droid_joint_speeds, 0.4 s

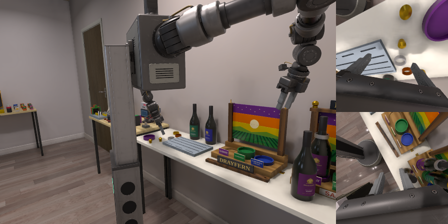R joints 111 48 -125 105 -52 22 -127, 506 -293 391, -4 34 -94, 99 10 0, 40. L joints 21 83 -99 100 8 -13 79, 234 558 92, 34 -6 -94, 18 98 0, 110. Torso joints 913. Base. Camera -182 -925 542, 29 94 -19, 95 -31 -4

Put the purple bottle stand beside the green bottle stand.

[0.00, 0.00, 0.00, 0.00, 0.00, 0.00, 0.00, 0.63, -0.33, 0.04, -0.13, -0.58, 0.45, 0.59, 0.14, 0.00, 0.000, 0.000, 0.000, 0.000]
